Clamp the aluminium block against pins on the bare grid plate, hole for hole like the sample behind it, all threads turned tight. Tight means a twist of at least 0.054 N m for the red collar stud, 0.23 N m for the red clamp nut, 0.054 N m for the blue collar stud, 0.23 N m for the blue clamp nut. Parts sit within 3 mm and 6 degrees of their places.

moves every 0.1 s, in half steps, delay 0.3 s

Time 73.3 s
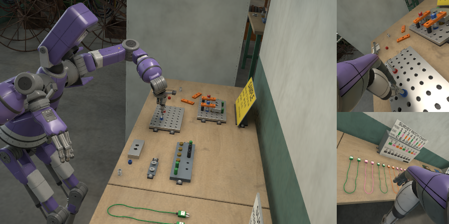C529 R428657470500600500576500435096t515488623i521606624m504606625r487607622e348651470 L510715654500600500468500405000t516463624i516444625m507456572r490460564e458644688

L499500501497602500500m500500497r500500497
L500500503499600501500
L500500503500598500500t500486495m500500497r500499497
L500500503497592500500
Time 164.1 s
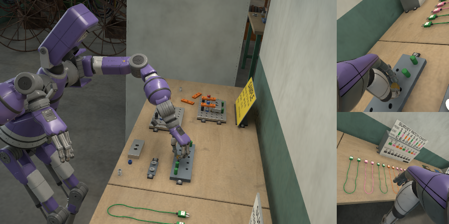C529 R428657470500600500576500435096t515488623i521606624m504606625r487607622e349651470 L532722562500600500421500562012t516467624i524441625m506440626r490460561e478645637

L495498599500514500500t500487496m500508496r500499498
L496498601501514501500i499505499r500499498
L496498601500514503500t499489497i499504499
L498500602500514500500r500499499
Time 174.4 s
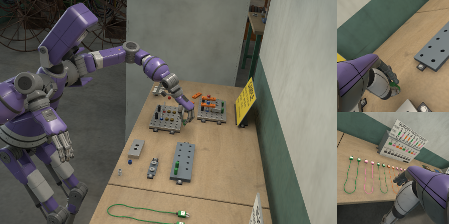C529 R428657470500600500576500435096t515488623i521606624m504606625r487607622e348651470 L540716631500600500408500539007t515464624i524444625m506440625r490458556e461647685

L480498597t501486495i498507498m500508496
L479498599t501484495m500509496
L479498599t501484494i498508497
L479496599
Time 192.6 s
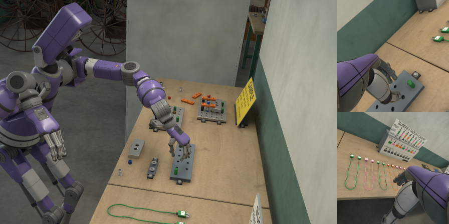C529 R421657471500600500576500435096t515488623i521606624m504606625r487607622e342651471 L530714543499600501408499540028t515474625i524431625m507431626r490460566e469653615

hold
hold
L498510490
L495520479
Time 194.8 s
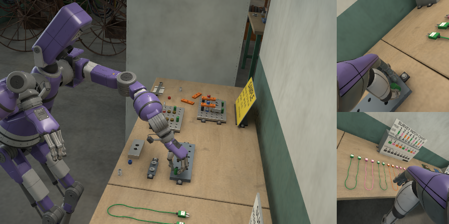C529 R421657471500600500576500435096t515488623i521606624m504606625r487607622e342651471 L529725537500600500408500539015t516468625i524437625m507439625r490460566e466660609

Li500505500
Lt501492498i500501499m499504499
Lt502485496i499503498m499506498r500500498
Lt502484495i499503498m499507497r500500497
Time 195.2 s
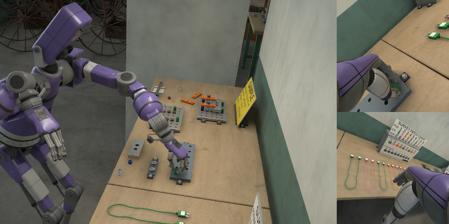C529 R421657471500600500576500435096t515488623i521606624m504606625r487607622e342651471 L529725537500600500408500539011t515468625i524443626m507441626r490460566e466660609

L500488500t501487496i498505498
L500464503i498506498m500507497r500500497
L501454525500494500500i498507498r500500497e512460529
L504464562500482500500t501487496
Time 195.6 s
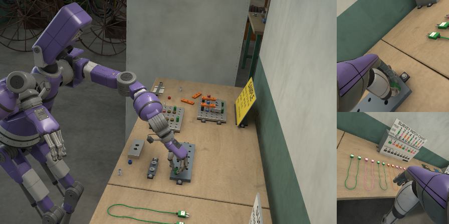C529 R421657471500600500576500435096t515488623i521606624m504606625r487607622e342651471 L529725537500600500408500539007t515464624i524442625m506442626r490460563e466659609

L505478593500474500500t501486495i499508497m500508496r500500497
L505490603500472500500t501485495
L505490603500472500500t501483494i498509497m500509496r500499497e510474582
L505492603501472501500i498508497e504474573
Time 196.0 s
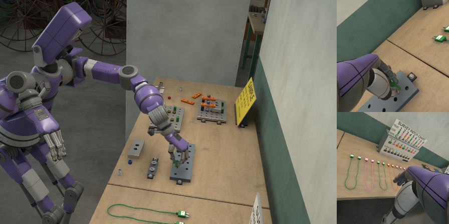C529 R421657471500600500576500435096t515488623i521606624m504606625r487607622e342650471 L529717544500600500405500533007t515464624i523442626m506442626r490460560e469653617

L505492606501470501500e499480577
L505492606500470500500r500499499e497486572
L506494604501470501500e493490568
L506492604501472501500e490490566
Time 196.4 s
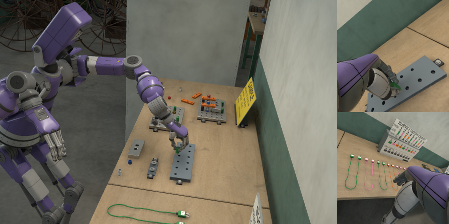C529 R421657471500600500576500435096t515488623i521606624m504606625r487607622e342651471 L530715570500600500400500509007t515464624i524443625m507442625r490459557e471646640

L505492603500472500500e488490562
L505494606501470501500e483492565
L506492604501470501500e481494561
L505494603500470500500e479498559
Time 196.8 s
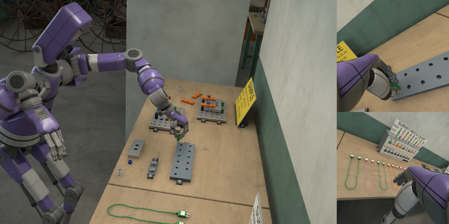C529 R421657471500600500576500435096t515488623i521606624m504606625r487607622e342651471 L532713593501600500401501486007t515464624i524443625m507442625r490458556e469644655

L505494603500472500500e478496555
L506494607501472501500
L506490604501470501500
L506494604500470500500
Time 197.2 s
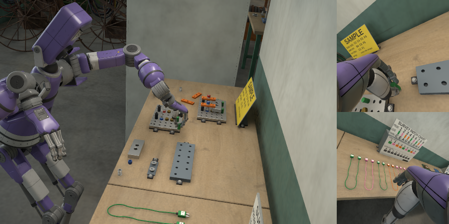C529 R421657471500600500576500435096t515488623i521606624m504606625r487607622e342651471 L533712614501600500406500467007t515464624i524443625m507442625r490458556e466643665

L506492604500472500500e477500541
L506494604500470500500e475496537
L505492603500470500500
L505492606501470501500
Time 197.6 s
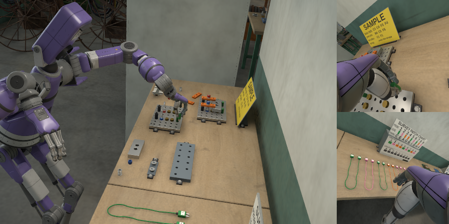C529 R421657471500600500576500435096t515488623i521606624m504606625r487607622e342651471 L534710637500600500416500446007t515464624i524443625m507442625r490458556e461644677

L506506596501474501500
L505524582501478499500
L502540555501484499500
L501550523e503512497
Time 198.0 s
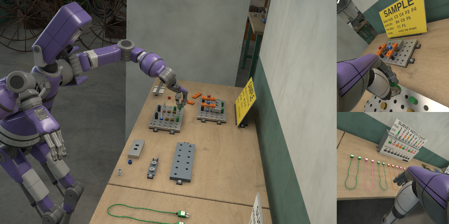C529 R421657471500600500576500435096t515488623i521606624m504606625r487607622e342650471 L535709660500600499430499429007t515464624i524443625m507442625r490458556e456644684

L500542503
L501518499
L500504500
hold
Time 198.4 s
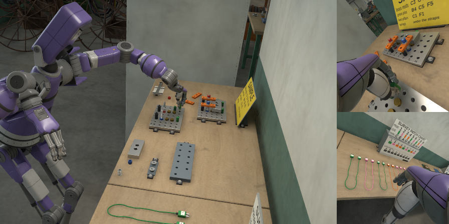C529 R421657471500600500576500435096t515488623i521606624m504606625r487607622e342651471 L536717673500600500439500421007t515464624i524443625m507442625r490458556e455648686

hold
L499506499
L499512499
L499514499
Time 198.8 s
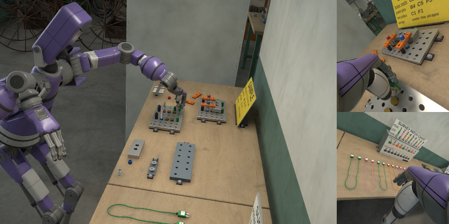C529 R421657471500600500576500435096t515488623i521606624m504606625r487607622e342651471 L536719673500600500439500421007t515464624i524443625m507442625r490458556e455649686

L500514500
L500516500
L499514499
L499508499
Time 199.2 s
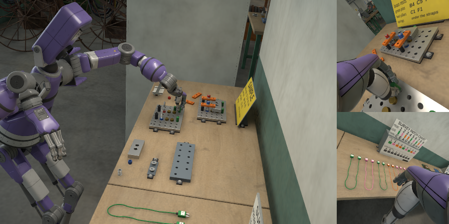C529 R421657471500600500576500435096t515488623i521606624m504606625r487607622e342651471 L535722673500600500439500421007t515464624i524443625m507442625r490458556e455650685

L500504500
hold
hold
Lt500492497i499504498m500505498
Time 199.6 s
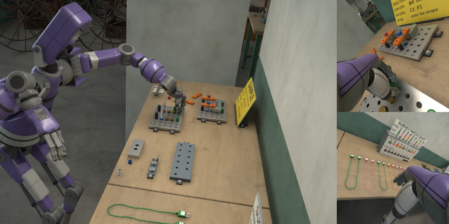C529 R421657471500600500576500435096t515488623i521606624m504606625r487607622e342651471 L535724673500600500439500421007t515464624i524443625m507442625r490458556e456651685

Lt501500500i500501500m500501500
Lt500501500i500499500m500499500
Lt500501500i500498500m500498500
Lt500501500i500498500m500497500
Lt500502500i500497500m500497500
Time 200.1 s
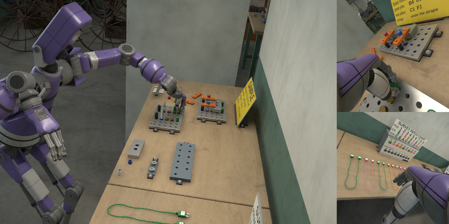C529 R421657471500600500576500435096t515488623i521606624m504606625r487607622e342651471 L535724673500600500439500421009t516466625i524442625m507442626r490458556e456651685

Lt500508500i500492500m500492500r500501504
Lt500513500i500487500m500488500r500501505
Lt500516500i500484500m500484500r500501505
Lt500517500i500483500m500483500r500501505
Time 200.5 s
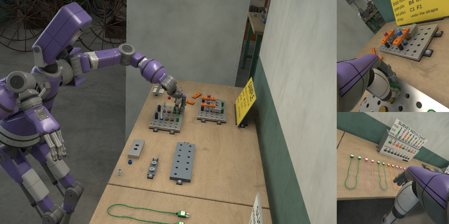C529 R421657471500600500576500435096t515488623i521606624m504606625r487607622e342651471 L535724673500600500439500421015t515468625i524439625m507438626r490458556e456651685

Lt500516500i500483500m500484500r500501505
hold
hold
hold
